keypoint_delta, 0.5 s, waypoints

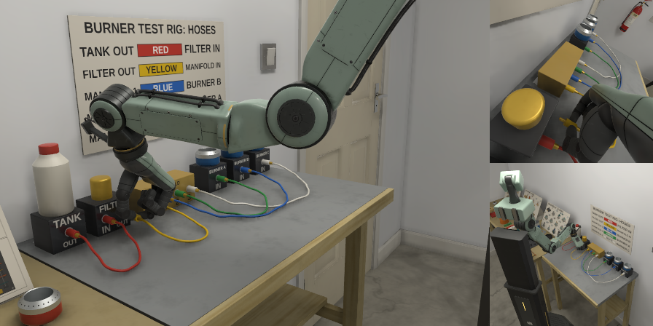R -236 356 892, -28 95 -12, 65 28 71, 0, tips 22 42 128, 25 67 131, 8 54 76, -13 52 67. Base. Camera 383, -1 25 97, 100 2 0

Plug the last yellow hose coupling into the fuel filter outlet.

R483501512499498495504501503t504523487i505478485m500500500r500499500
